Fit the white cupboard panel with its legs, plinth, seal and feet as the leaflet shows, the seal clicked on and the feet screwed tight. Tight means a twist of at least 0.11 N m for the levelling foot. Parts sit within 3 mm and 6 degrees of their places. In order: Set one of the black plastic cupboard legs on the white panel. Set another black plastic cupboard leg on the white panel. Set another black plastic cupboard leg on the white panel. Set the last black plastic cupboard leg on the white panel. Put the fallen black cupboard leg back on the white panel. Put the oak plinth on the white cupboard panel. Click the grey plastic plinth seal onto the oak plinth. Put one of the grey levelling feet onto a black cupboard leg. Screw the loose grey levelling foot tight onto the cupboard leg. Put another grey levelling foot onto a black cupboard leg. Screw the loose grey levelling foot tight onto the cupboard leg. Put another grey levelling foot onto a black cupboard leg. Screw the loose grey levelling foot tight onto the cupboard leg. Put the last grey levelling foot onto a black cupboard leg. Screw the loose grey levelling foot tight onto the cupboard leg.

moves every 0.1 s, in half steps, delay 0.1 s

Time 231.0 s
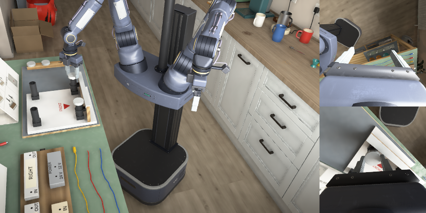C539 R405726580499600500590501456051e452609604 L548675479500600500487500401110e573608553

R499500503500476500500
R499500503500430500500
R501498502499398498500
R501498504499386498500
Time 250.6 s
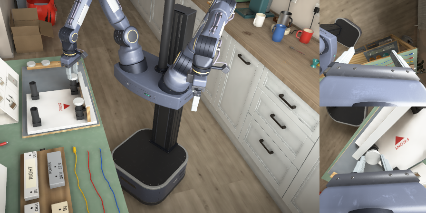C539 R405726581500600501456500410045e430613630 L548675479500600500487500401110e573608553

R503500501500616500500
R501500502500616500500
R501500502500618500500
R501500502500616500500
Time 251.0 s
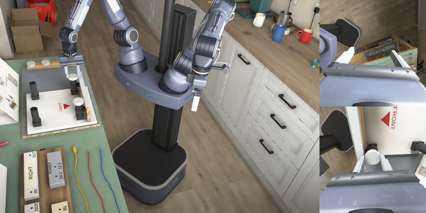C539 R405727580500600501404500473045e431612628 L548675479500600500487500401110e573608553

R501500502500616500500e515494482
R501500502500614500500
R501500502500618500500
R501500502500616500500
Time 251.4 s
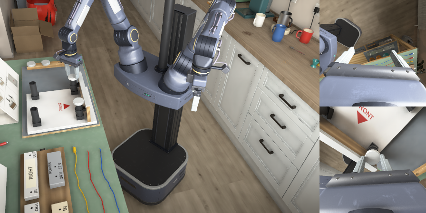C539 R405727580501600500415501553045e434611625 L548675479500600500487500401110e573608553

R501500502500618500500
R501500502501614502500
R501500502500616500500
R501500504500616500500
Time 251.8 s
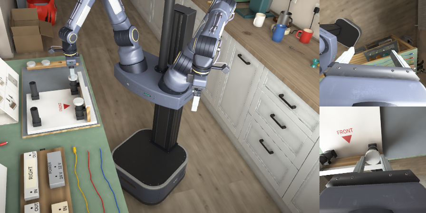C539 R405727580500600500483500599045e437610622 L548675479500600500487500401110e573608553

R501500504500618500500
R501500502500614500500
R501500502500616500500
R501498502502616499500
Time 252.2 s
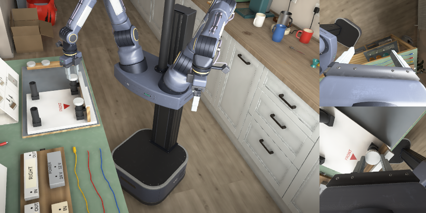C539 R405727580500600499561501579045e440609618 L548675479500600500487500401110e573608553

R501498502500618500500
R503500501500614500500
R503500501500614500500
R501500502500596500500
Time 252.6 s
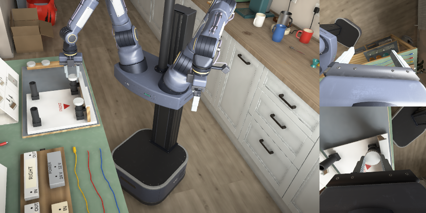C539 R405727580499600500600501508045e445609612 L548675479500600500487500401110e573608553

R501500502500572500500
R501500504500542500504
R501500502
hold
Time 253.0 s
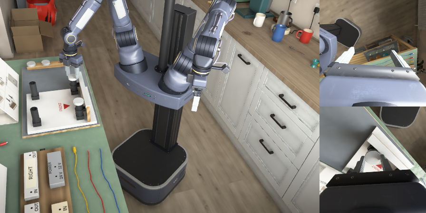C539 R405727580499600500591501457045e450609606 L548675479500600500487500401110e573608553

R501500502500502500504
hold
hold
R501500502500500500517
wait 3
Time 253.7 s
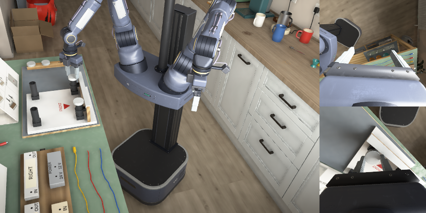C539 R405727580499600500590501456045e450609606 L548675479500600500487500401110e573608553

hold
hold
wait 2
R501500502500458500500
R501500502500422500494
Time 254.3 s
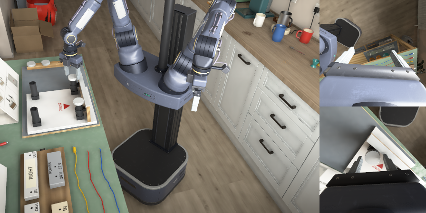C539 R405727580499600500590501456062e450609606 L548675479500600500487500401110e573608553

R499498504498436501500
hold
R501498502499496498500
R500500500500500500494
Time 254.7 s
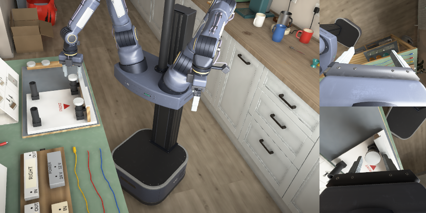C539 R405727581499600499600501492060e447609610 L548675479500600500487500401110e573608553

R501500502500500500494
R501500502500500500494
R501498502500500500494
R501498502500500500494
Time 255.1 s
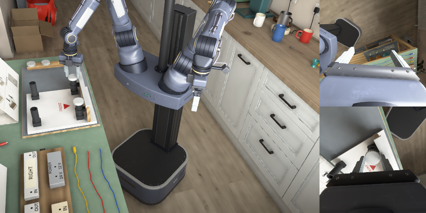C539 R405727580500600500600500493048e447609610 L548675479500600500487500401110e573608553

hold
R501500502500508500494
R501500502500544500500
R501500502500576500500
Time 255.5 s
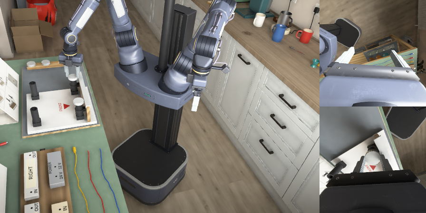C539 R405727580500600500600500491045e447609610 L548675479500600500487500401110e573608553

R501500502500562500500
R501500502500526500504
R501500504500508500504
hold
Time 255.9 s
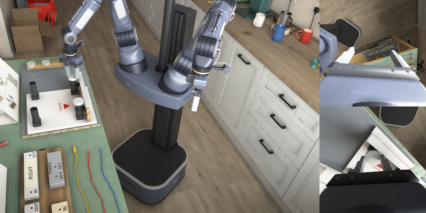C539 R405727580500600500590500457045e450609606 L548675479500600500487500401110e573608553

hold
R501500502500500500500
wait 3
R501500502500500500517
hold
hold
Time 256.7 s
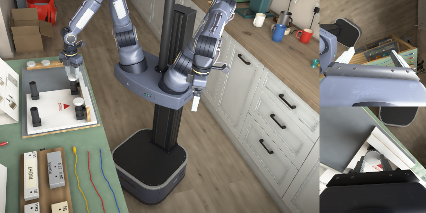C539 R405727580500600500590501456045e450609606 L548675479500600500487500401110e573608553

hold
hold
hold
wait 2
R501498502500454500500
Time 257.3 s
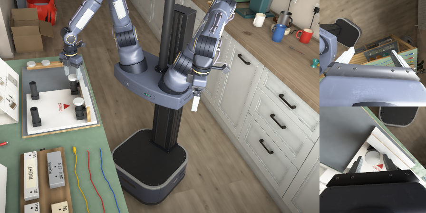C539 R405727580500600500590500456062e450609606 L548675479500600500487500401110e573608553

R501498502500408500500
R499498503498386501500
R499500503500384500500
R501500502500386500500
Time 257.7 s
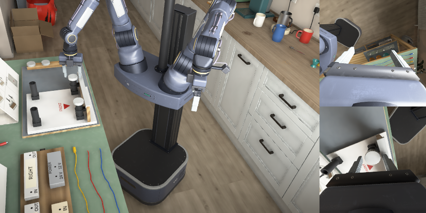C539 R405727580499600500598501517062e446609611 L548675479500600500487500401110e573608553

R501498502500390500500
R501498502500410500500
R501498502500438500500
R501500502500470500500
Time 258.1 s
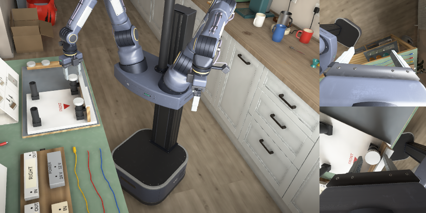C539 R405727580500600500563500577062e441609617 L548675479500600500487500401110e573608553

R501500502500490500500
hold
R501498502500500500494
hold
hold
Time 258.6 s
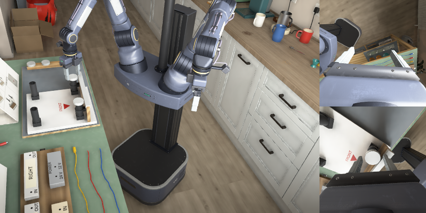C539 R405727580500600500556500583062e440609618 L548675479500600500487500401110e573608553

R501498502499502498494
hold
R501500502500500500494
hold
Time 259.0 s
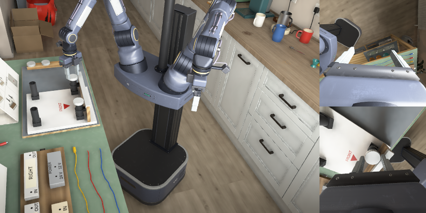C539 R405727580500600500557500582050e440609618 L548675479500600500487500401110e573608553

R503500501500500500494
hold
R501500502498500501494
R501500502498508501500
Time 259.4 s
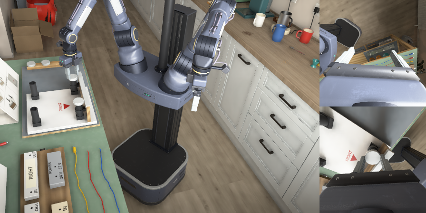C539 R405727580500600500557500582045e440609618 L548675479500600500487500401110e573608553

R501500502500546500500
R501500502500588500500
R501500502500616500500
R501500502500620500504
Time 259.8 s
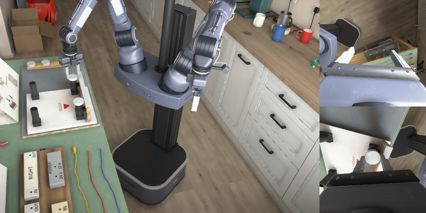C539 R405727580500600500584500554046e442609616 L548675479500600500487500401110e573608553

R501502502500620500500
R501502504500614500500
R501502504500592500500
R501502504500564500500
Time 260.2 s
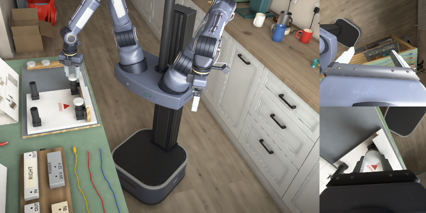C539 R405727580500600500597500476046e447609609 L548675479500600500487500401110e573608553

R501502504500534500500
R501500504500514500500
R501500504500504500500
R501500502500502500504
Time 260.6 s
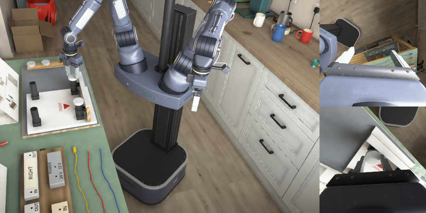C539 R405727580500600500590500456045e450609606 L548675479500600500487500401110e573608553

R501500502500502500517
hold
hold
hold
hold
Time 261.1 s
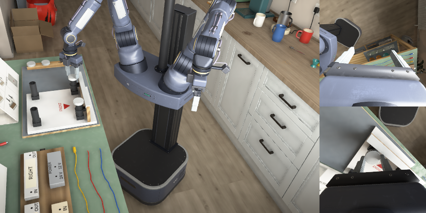C539 R405727580500600500590500456050e450609606 L548675479500600500487500401110e573608553

hold
hold
hold
R490476514500470500500
R477456531500440500500
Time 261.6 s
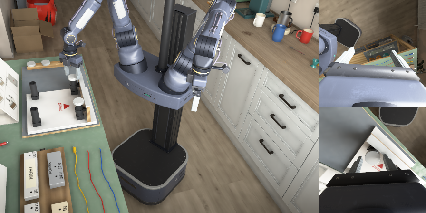C539 R405727581500600500590500457062e450609606 L548675479500600500487500401110e573608553

R455474555500424500500
R440508573500418500500
R431528582500414500500
R431532582500414500500
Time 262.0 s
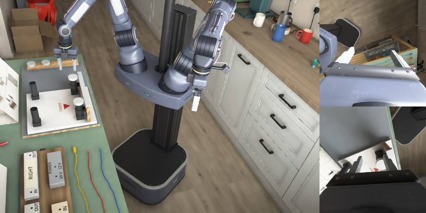C539 R395724592500600500599500511062e444608617 L548675479500600500487500401110e573608553

R431530582500412500500
R432530582500414500500
R432530582501414502500
R431532584501412502500
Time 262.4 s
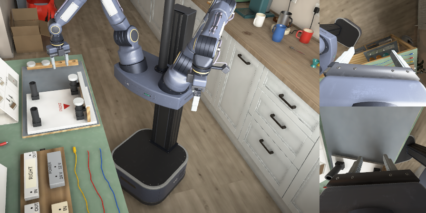C539 R380730609500600500575500566062e432612622 L548675479500600500487500401110e573608553

R432530582500414500500
R431532584500412500500
R432532582501412502500
R433532584501414502500
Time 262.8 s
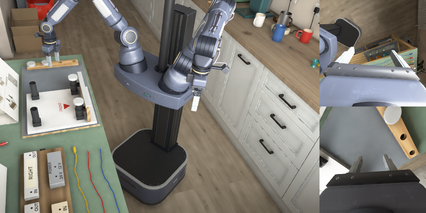C539 R366737625501600500522500597062e419619628 L548675479500600500487500401110e573608553

R431530584501412502500
R432530582500414500500
R443526568500426500500
R454520558501440502500
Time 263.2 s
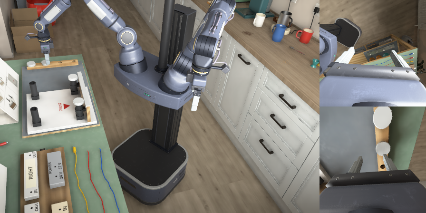C539 R352744642501600500462500593062e409629636 L548675479500600500487500401110e573608553

R475510534501466502500
hold
hold
hold
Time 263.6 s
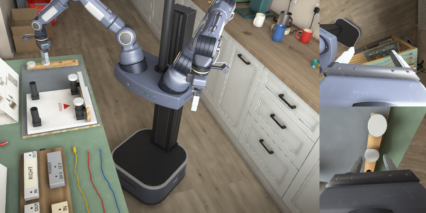C539 R347746648500600500444500583062e404635641 L548675479500600500487500401110e573608553

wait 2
R502498499
hold
R504498499
hold
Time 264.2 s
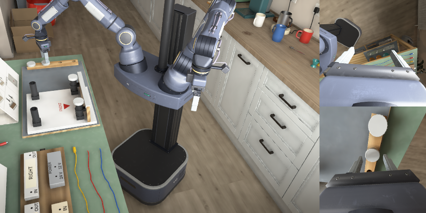C539 R347746647500600500444500583062e404635641 L548675479500600500487500401110e573608553

hold
hold
R500510500
R500524500
R503528501
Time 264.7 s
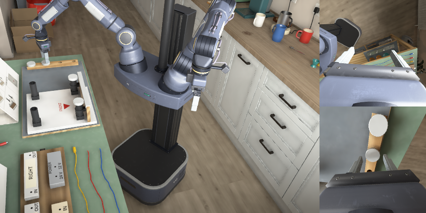C539 R347747647500600500444500583062e404635641 L548675479500600500487500401110e573608553

R503520501
R503510501
R503504501500498500500
hold
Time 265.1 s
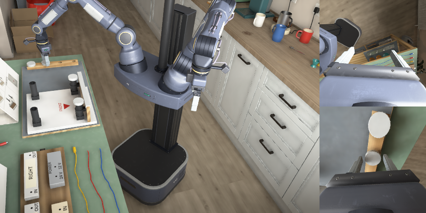C539 R347752647500600500444500583062e402637641 L548675479500600500487500401110e573608553

R503498501500500500473
hold
hold
hold
